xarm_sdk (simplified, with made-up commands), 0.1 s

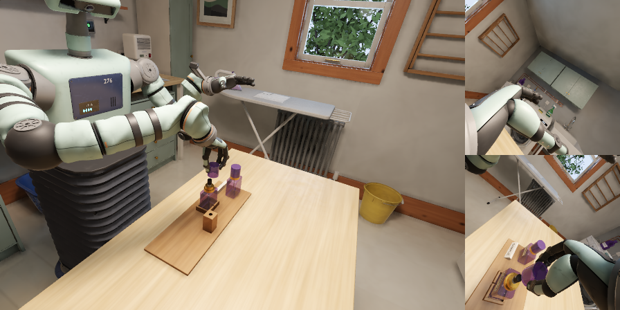R 540 12 163, 0 -1 -100, 34 94 0, 27, tips 13 16 104, 20 55 105, 5 55 105. L 515 178 375, 77 -63 7, -61 -77 -19, 81, tips 13 10 103, 18 -89 104, 3 -89 105. Camera 820 -515 518, -35 81 -46, 89 44 10
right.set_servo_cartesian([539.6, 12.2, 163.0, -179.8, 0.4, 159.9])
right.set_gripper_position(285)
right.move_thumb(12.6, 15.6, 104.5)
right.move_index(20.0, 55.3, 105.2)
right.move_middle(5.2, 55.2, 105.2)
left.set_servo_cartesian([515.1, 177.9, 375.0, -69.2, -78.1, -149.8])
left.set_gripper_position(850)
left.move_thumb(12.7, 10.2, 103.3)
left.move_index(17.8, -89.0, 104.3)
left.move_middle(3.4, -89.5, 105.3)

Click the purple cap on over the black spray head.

right.set_servo_cartesian([530.1, 7.2, 141.6, -179.6, -0.1, 160.0])
right.set_gripper_position(126)
right.move_thumb(13.6, 31.0, 101.6)
right.move_index(19.5, 48.2, 103.4)
right.move_middle(5.0, 48.3, 102.6)
left.set_servo_cartesian([514.9, 177.6, 375.1, -69.6, -78.2, -149.4])
